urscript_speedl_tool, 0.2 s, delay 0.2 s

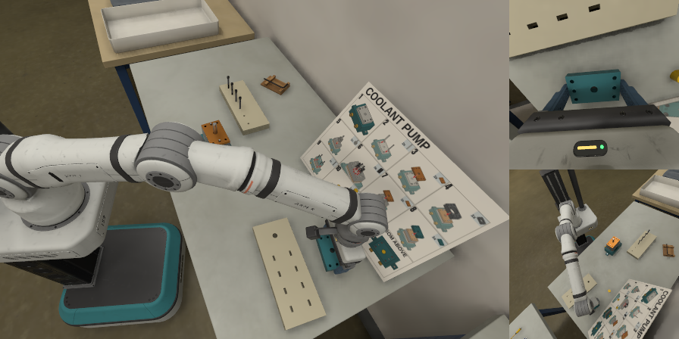R 240 679 212, 1 100 0, -17 0 98, 92. Base. Camera 693, 5 83 56, 100 -5 0

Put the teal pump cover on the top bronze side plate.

speedl(in_tool([0.003, 0.008, -0.062, 0.00, 0.00, 0.00]), a=5)
rq_move(65)
set_base([0.000, 0.000, 0.00])
